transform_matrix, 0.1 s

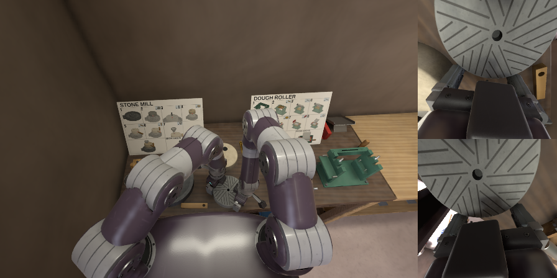R 286 -176 17, -1 0 -100, 80 -60 0, 94. L 374 -61 18, 0 0 -100, -79 61 0, 94. Base. Camera 14 -6 929, 57 -3 -82, -6 -100 0
right matrix: 0.602 0.799 -0.006 0.286 0.799 -0.602 -0.004 -0.176 -0.007 -0.003 -1.000 0.017; gripper: 0.094
left matrix: -0.608 -0.794 -0.002 0.374 -0.794 0.608 0.004 -0.061 -0.002 0.004 -1.000 0.018; gripper: 0.094
base: 0.000 0.000 0.000

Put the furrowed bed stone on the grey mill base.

right matrix: 0.604 0.797 0.002 0.294 0.797 -0.604 -0.002 -0.173 0.000 0.003 -1.000 0.017
left matrix: -0.606 -0.795 -0.002 0.371 -0.795 0.606 0.003 -0.065 -0.002 0.003 -1.000 0.017
